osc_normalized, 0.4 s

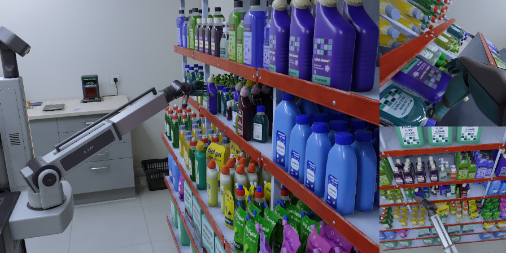R 888 390 443, 98 0 -21, 0 100 0, 93, tips 15 -16 119, 22 109 116, 4 111 119, -13 111 116, -29 107 95. Base. Camera 328 -1575 832, 21 94 -27, 97 -23 -4

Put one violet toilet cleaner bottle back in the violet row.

[0.085, 0.017, -0.009, -0.003, 0.001, -0.052, -1.00, 0.000, 0.000, 0.000, 0.000, 0.000, 0.000, 0.000, 0.000, 0.000, 0.000, 0.000, 0.000, 0.000, 0.000, 0.000, 0.000, 0.000, 0.000]
